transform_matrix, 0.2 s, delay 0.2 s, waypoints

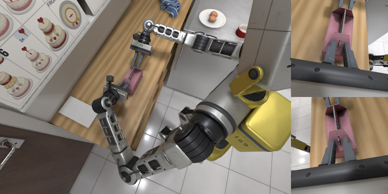R 491 77 101, -33 75 -57, 92 40 0, 18. L 439 196 102, 33 -75 -58, -92 -40 0, 18. Base. Camera 120 349 752, 28 -26 -93, -68 -73 0
right matrix: -0.229 0.917 -0.325 0.491 0.525 0.398 0.752 0.077 0.820 0.002 -0.573 0.101; gripper: 0.018
left matrix: 0.232 -0.917 0.325 0.439 -0.526 -0.400 -0.750 0.196 0.818 0.003 -0.575 0.102; gripper: 0.018
base: 0.000 0.000 0.000

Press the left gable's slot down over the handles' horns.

right matrix: -0.230 0.917 -0.326 0.497 0.524 0.399 0.753 0.063 0.820 0.002 -0.572 0.116
left matrix: 0.233 -0.917 0.325 0.433 -0.528 -0.399 -0.749 0.210 0.816 0.003 -0.577 0.116
